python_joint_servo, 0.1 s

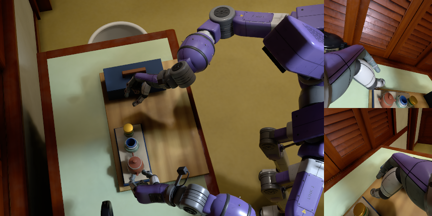R joints 107 20 -76 91 -155 81 -46, 682 13 942, 50 50 -70, 67 -74 -5, 17, tips 15 24 124, 16 70 125, 6 43 74, -10 40 66. L joints 78 73 -36 99 80 -41 68, 620 324 1012, 39 -72 -57, -88 -48 0, 10, tips 15 -29 125, 15 -65 125, 6 -43 74, -10 -40 66. Torso joints 345. Base. Camera 482 869 2438, 5 -48 -87, -100 -8 -2
right.servo_j([1.874, 0.343, -1.334, 1.588, -2.705, 1.406, -0.807])
right.gripper.move(0.017)
right.move_thumb(0.015, 0.024, 0.124)
right.move_index(0.016, 0.070, 0.125)
right.move_middle(0.006, 0.043, 0.074)
right.move_ring(-0.010, 0.040, 0.066)
left.servo_j([1.362, 1.281, -0.620, 1.733, 1.397, -0.707, 1.178])
left.gripper.move(0.010)
left.move_thumb(0.015, -0.029, 0.125)
left.move_index(0.015, -0.065, 0.125)
left.move_middle(0.006, -0.043, 0.074)
left.move_ring(-0.010, -0.040, 0.066)
torso.move(0.345)
base.move(0.000, 0.000, 0.000)

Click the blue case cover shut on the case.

right.servo_j([1.965, 0.388, -1.415, 1.605, -2.615, 1.596, -0.693])
right.gripper.move(0.015)
right.move_thumb(0.015, 0.025, 0.124)
right.move_index(0.016, 0.069, 0.125)
left.servo_j([1.363, 1.281, -0.620, 1.733, 1.396, -0.709, 1.179])
left.move_thumb(0.016, -0.030, 0.125)
left.move_ring(-0.010, -0.040, 0.065)
